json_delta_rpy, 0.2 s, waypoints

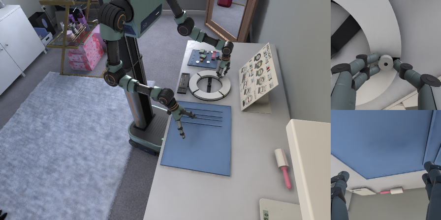R 471 -290 137, 55 0 -83, 0 100 0, 126, tips 0 -75 146, 12 74 147, -12 74 147. L 495 309 46, -1 -1 -100, 47 88 -1, 22, tips 0 21 145, 12 -20 147, -12 -17 147. Base. Camera 737 -923 1121, -35 54 -77, 89 46 -8

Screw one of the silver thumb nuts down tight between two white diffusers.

{"right": {"position": {"x": -0.3, "y": 0.2, "z": 0.2}, "thumb": {"thumb_x": 0.0, "thumb_y": 0.1, "thumb_z": 0.0}, "index": {"index_x": 0.0, "index_y": -0.1, "index_z": 0.0}, "middle": {"middle_x": 0.0, "middle_y": -0.1, "middle_z": 0.0}}, "left": {"position": {"x": -0.7, "y": 1.2, "z": 1.0}, "rotation": {"roll": 0.4, "pitch": -0.3, "yaw": 28.0}, "thumb": {"thumb_x": 0.0, "thumb_y": 0.1, "thumb_z": -0.2}, "index": {"index_x": 0.0, "index_y": 1.0, "index_z": 0.0}, "middle": {"middle_x": 0.0, "middle_y": -0.9, "middle_z": 0.0}}}
